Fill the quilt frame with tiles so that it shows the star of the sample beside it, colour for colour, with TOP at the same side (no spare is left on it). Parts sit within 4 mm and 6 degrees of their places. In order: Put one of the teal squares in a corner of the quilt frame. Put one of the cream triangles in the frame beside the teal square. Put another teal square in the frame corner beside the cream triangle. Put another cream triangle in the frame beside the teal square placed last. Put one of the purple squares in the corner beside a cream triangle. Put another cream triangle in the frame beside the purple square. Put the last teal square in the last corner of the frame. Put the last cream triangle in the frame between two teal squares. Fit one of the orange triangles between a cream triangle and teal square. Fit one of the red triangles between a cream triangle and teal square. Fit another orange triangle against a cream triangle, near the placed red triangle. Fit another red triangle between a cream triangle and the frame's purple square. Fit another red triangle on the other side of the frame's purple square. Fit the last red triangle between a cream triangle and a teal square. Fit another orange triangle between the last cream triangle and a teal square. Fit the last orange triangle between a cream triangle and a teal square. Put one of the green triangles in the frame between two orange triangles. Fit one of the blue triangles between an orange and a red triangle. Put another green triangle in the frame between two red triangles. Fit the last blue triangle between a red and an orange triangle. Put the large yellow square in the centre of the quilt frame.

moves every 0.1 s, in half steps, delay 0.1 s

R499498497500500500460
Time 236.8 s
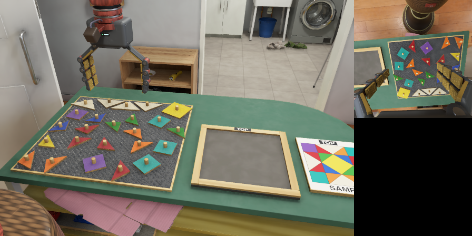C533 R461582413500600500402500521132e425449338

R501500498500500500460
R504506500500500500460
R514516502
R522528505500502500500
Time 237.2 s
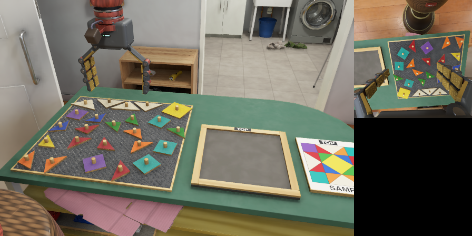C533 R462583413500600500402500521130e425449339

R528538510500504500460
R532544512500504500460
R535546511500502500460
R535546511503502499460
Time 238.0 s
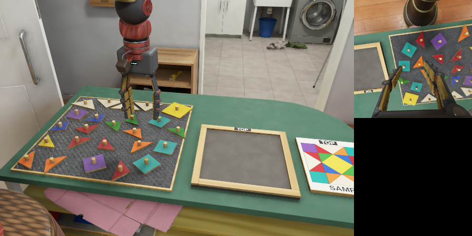C533 R475602418500600499403500526061e437459354

R532546512500502500500
R535546511500504500500
R535546511
R532546512503502499500
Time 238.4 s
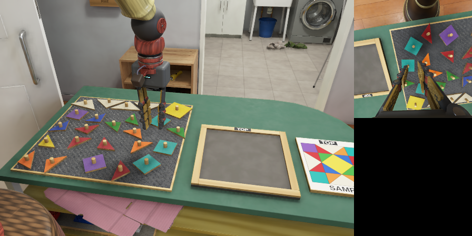C533 R483613421499600499404500528027e444466361

R530544511503502499500
R528540510501504498500
R521528507
R510516502
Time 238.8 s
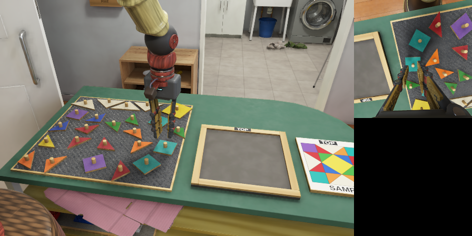C533 R489623424499600499405500530027e451473367

R504504502
hold
hold
hold
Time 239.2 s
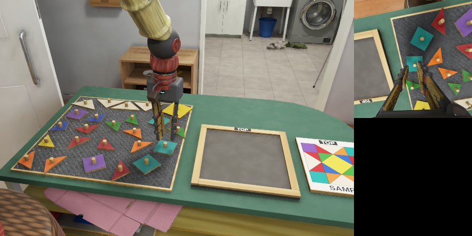C533 R491624424500600500405500530027e452475368

hold
R497496497
R495494496
R495492496
hold
R498496499
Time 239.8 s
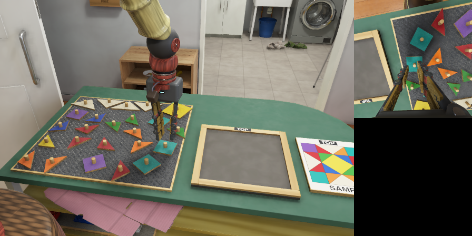C533 R490624424500600500405500530027e452475368

hold
R498498499
R496508500
R491518501
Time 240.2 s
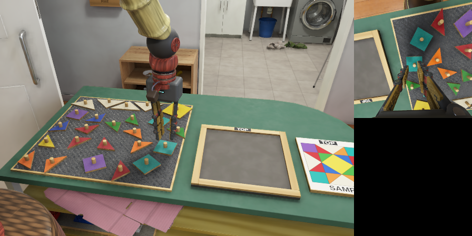C533 R490624424500600500405500530027e452475368

R491528501
R493532501
R496528500
R498520499
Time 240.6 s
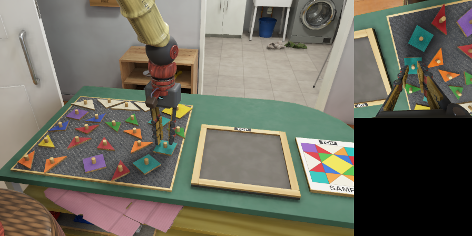C533 R489630425500600499405500530027e453478371

R499508497503500499500
hold
hold
R498496499
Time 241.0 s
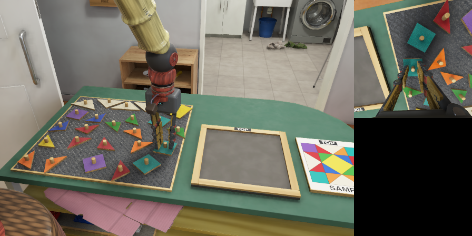C533 R489633425500600500405500530027e454480372

R498496499500500500482
hold
R498496499
hold
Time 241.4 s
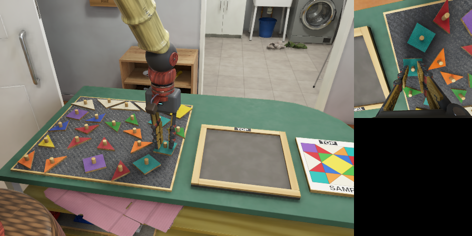C533 R489633425500600500405500530027e454480372

hold
hold
hold
hold
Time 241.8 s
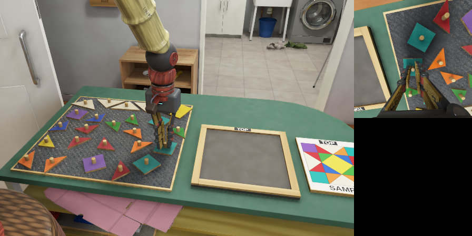C533 R489633425500600500405500530011e454480372

R498494499
R499480497500500500497
R501464498
R511450494
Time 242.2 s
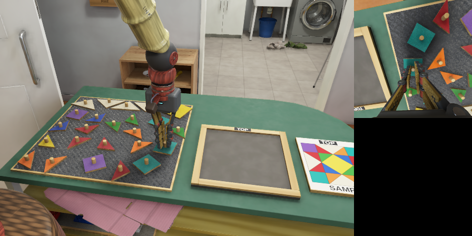C533 R489632425500600500405500530011e453479371

R526448485500498500500
R554456471500496500500
R581472459498496499500
R604486451498496499500
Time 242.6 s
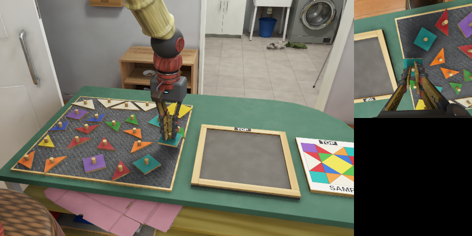C533 R495622422500600501404500529010e454474366

R617494446500494500500
R620496443500494500500
R621496441500494500500
R620498443499492497500
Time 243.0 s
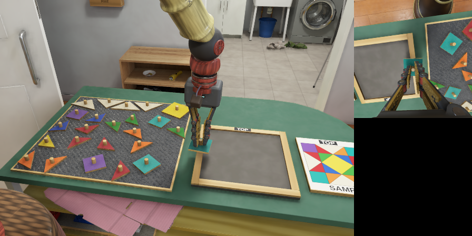C533 R519621411499600500403499525010e466477360

R618500442499492497500
R618506444499494497500
R618510444499494497500
R610512447499494497500
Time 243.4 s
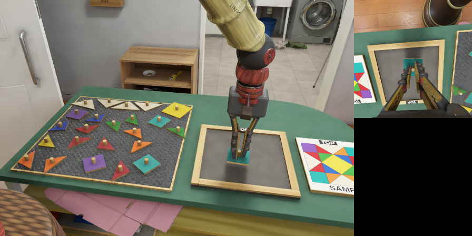C533 R545621399499600500402499520010e480484354

R594510453501494498500
R564506469
R531502483
R509498495
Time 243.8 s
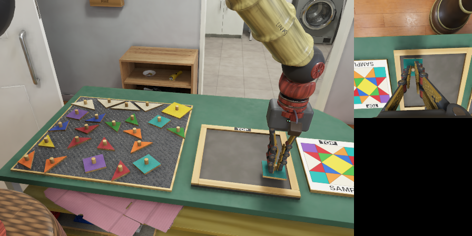C533 R565625390498600501401498516010e491493350

hold
R497498501499500497500
R498496499
hold
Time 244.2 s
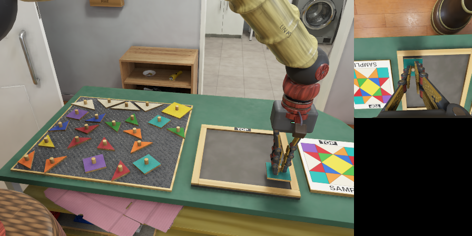C533 R566625389500600500401500516011e491494350

hold
hold
R499510497500498500500
R502522496500496500500
R502528496
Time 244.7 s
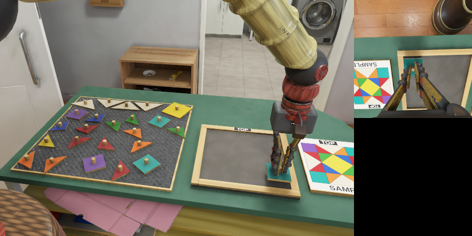C533 R567626389500600500401500515011e492494350

R501520498
R497512497
R497506497
R500502496
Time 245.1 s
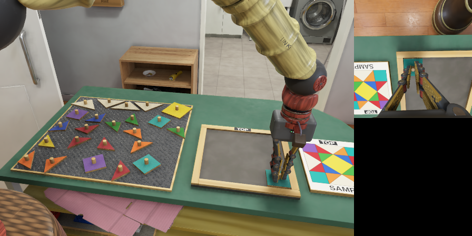C533 R567631389500600500401500514011e493497350

R501500494
R500498496
R499498497
hold
hold
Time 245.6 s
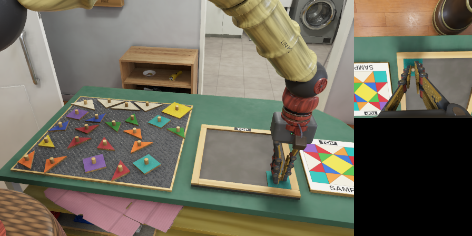C533 R568632388500600500401500514011e494498350

R497498497500500500516
hold
hold
hold
R498496499
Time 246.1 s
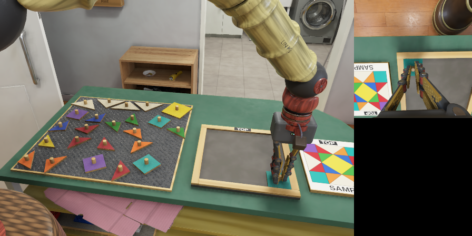C533 R568632388500600500401500514013e494498350

hold
hold
hold
R496488498
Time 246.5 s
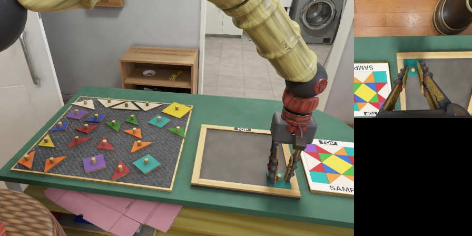C533 R568632388500600500401500514027e494498350

R496476498
R492462503
R483456510500498500500
R464458524
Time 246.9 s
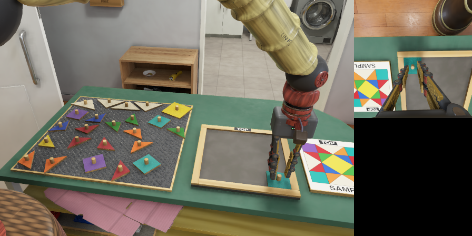C533 R567627389500600500401500514027e493496350

R441468542500496500500
R420480559500494500500
R406490571500492500500
R399496574500492500500
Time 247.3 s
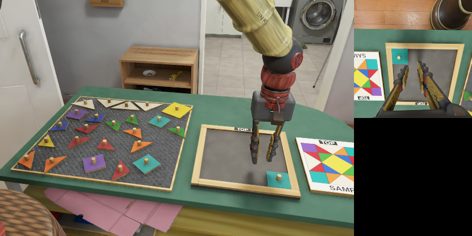C533 R554622399500600500401500511027e485489353

R398496576502492501500
R398496576501492503500
R399496574501492503500
R399496574500492500500
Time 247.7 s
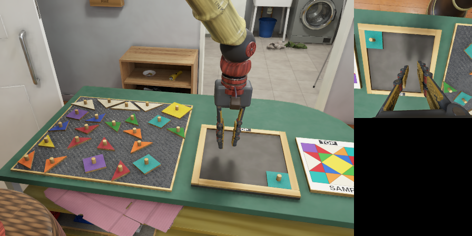C533 R533622415500600500400500505027e474485362

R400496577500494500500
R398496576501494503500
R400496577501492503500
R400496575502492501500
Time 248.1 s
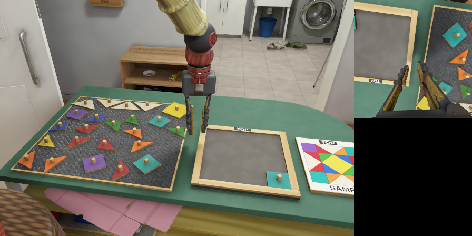C533 R511622432500600499400500500027e463483370

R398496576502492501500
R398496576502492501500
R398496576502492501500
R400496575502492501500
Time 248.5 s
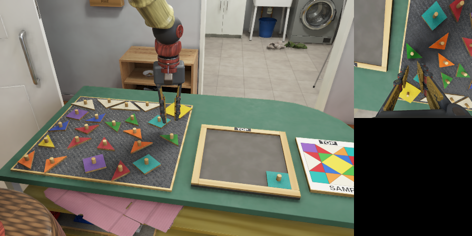C533 R490622448501600500400501494027e452483379

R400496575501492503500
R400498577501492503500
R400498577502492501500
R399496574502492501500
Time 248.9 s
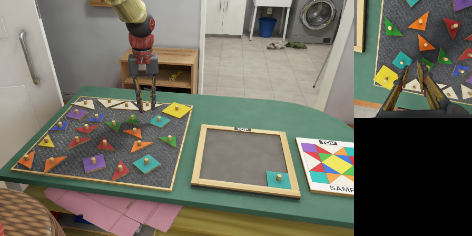C533 R469622465500600500401500488027e442486387

R399498574502492501500
R400502575502494501500
R402508576500494500500
R406512571502492501500
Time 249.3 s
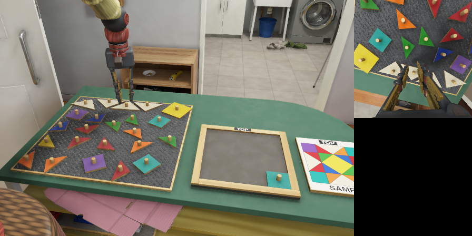C533 R448623481501600500401501483027e431492396

R413514565502492501500
R434510548501494503500
R461506529
R486502512
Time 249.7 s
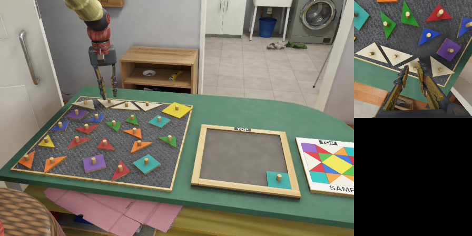C533 R431626494501600499402500478027e421501404

R497498501
R502496496502500501500
hold
hold
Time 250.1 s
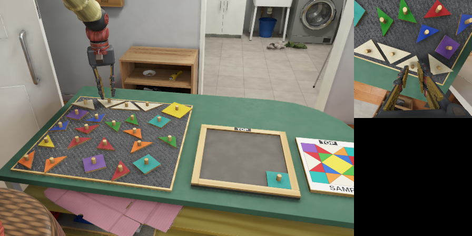C533 R430626495500600500402500478027e420503405

R501498498
hold
R505498498
hold
hold
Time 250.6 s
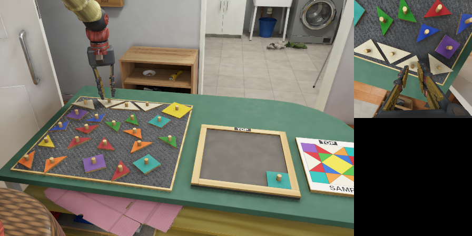C533 R430627495500600500402500478027e421503405

hold
R501510498
R500524500
R501528498
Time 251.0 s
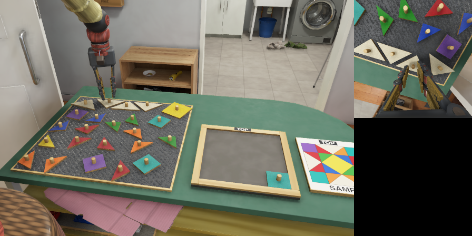C533 R430629495500600500402500478027e421504405

R502518501
R501508498
hold
R502496496
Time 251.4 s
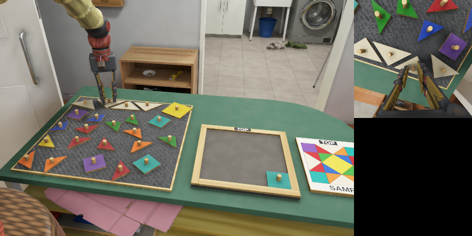C533 R430633496500600500402500478027e421507407

hold
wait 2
R502496496500500500482
hold
hold
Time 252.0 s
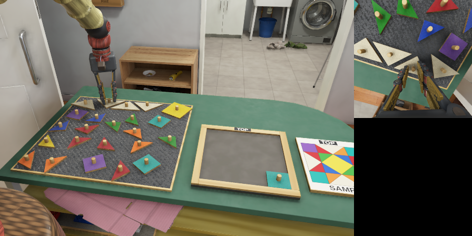C533 R430633496500600500402500478027e421507407

hold
hold
hold
hold
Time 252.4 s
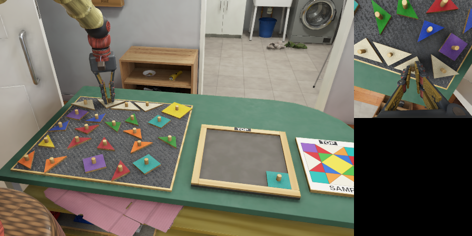C533 R430633496500600500402500478012e421507407

hold
R501488498500500500497
R501472498
R507456494500502500500
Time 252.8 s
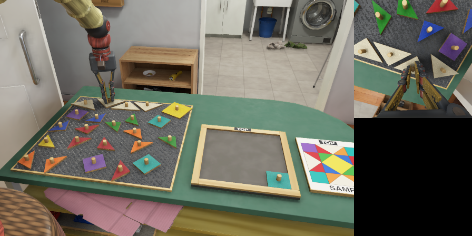C533 R430632496500600500402500478011e421507407

R519446486500506500500
R541450474502512501500
R566462459500520500500
R589478445500528500500
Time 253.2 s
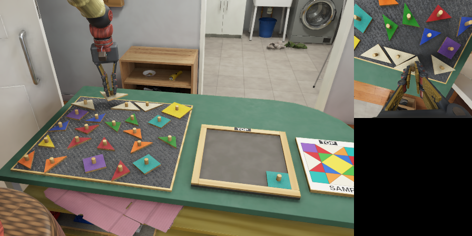C533 R436622492500600501401500484011e423500403

R606488436500534500500
R612494433500536500500
R612496431500536500500
R612498431498536499500
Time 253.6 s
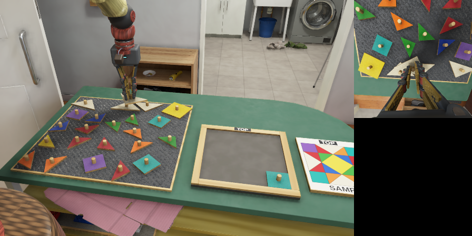C533 R458621479500600501400500509011e433493396

R612496431498536499500
R612496431498536499500
R612496431500536500500
R612498431500536500500
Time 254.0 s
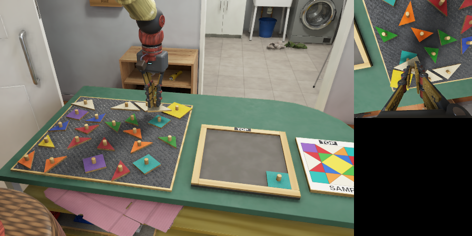C533 R482621465500600500406500535011e445489388

R612496431499536497500
R611496430499536497500
R610496432498536499500
R610496432498536499500
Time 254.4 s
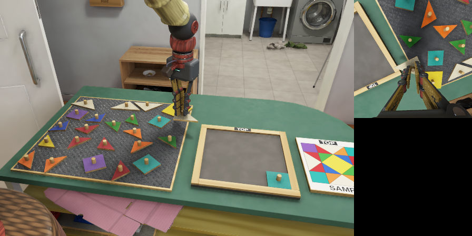C533 R506621451500600501419499558011e458489381

R612498433499536497500
R609496434501536498500
R608496431500536500500
R610496432499536497500
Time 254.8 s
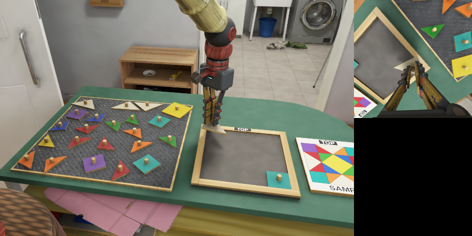C533 R530621437499600501437499578011e470491374

R610498432499536497500
R607502433499536497500
R609506434499536497500
R605510434498536499500
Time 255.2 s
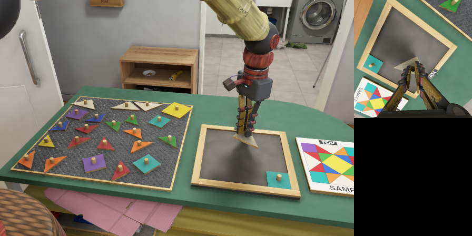C533 R554621423500600500460500591011e482496367

R596510439501532498500
R572508453501524498500
R542506472501514498500
R515500489499508497500
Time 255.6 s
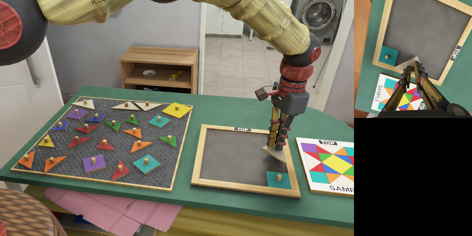C533 R572624411499600500480499598011e493505361

R502498496
hold
hold
hold
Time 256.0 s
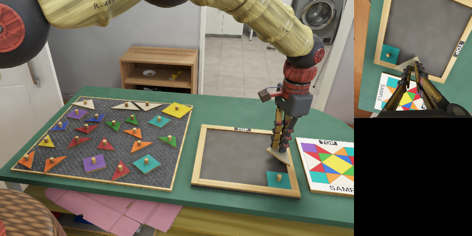C533 R574625411500600500482500598011e495507360

hold
hold
R494494499
hold
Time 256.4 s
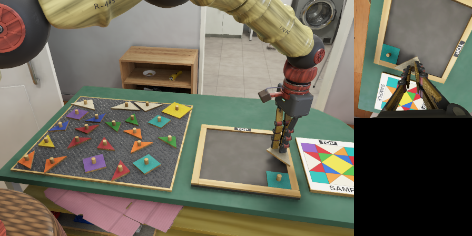C533 R574625410500600500482500598011e495507360

hold
hold
R496508500500498500500
R493522501500496500500
R493528501
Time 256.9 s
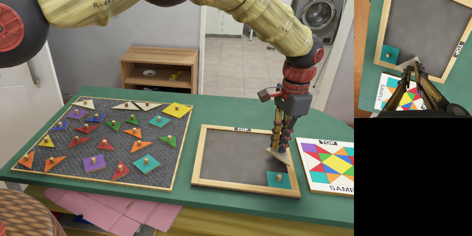C533 R573625411500600500481500598011e495507361

R496522500
R496512498
R499506497
R500500496
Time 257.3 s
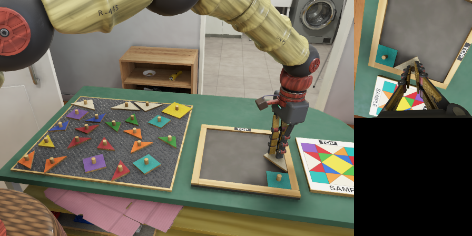C533 R573631411500600500480500598011e495510362

R500500496
R500498496
R499498497
hold
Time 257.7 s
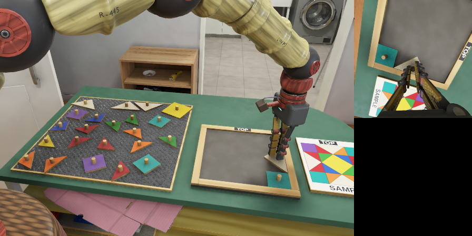C533 R573632411500600500480500598011e496511361

hold
R498496499500500500515
hold
hold
hold
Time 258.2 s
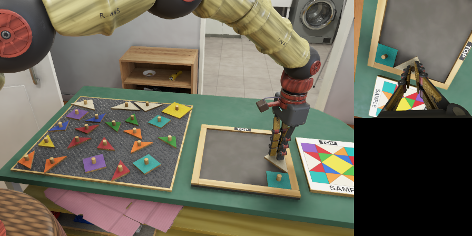C533 R573632411500600500480500598011e496511362

hold
hold
hold
hold
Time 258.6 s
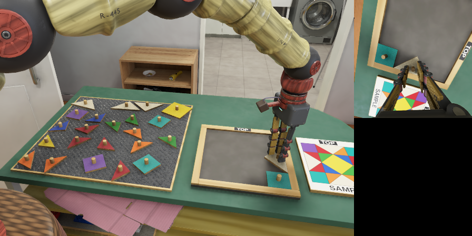C533 R573632411500600500480500598026e496511362

R496488498
R496476498
R491462501
R482454507500498500500
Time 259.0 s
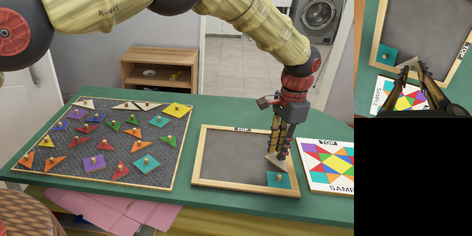C533 R573630411500600500480500598026e496510361

R459458519500496500500
R436468533500492500500
R413480545500490500500
R398488554500488500500
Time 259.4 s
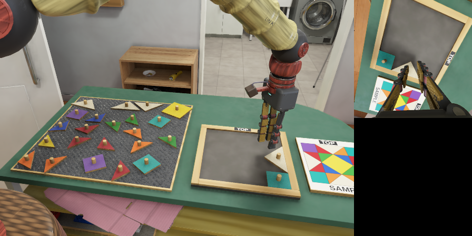C533 R564623416500600500476500597026e490502363

R390494557500488500500
R390496559500488500500
R390496557501488503500
R390496557501486503500
